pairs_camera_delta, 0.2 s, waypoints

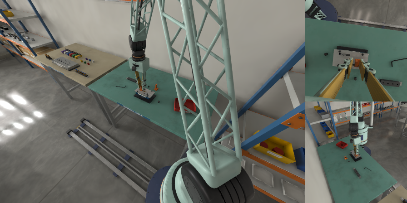R -92 -127 901, 0 67 74, -85 -39 35, 27. Base. Head -21 48. Camera 686, 0 -67 -74

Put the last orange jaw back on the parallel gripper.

position x=+6 y=-25 z=-20
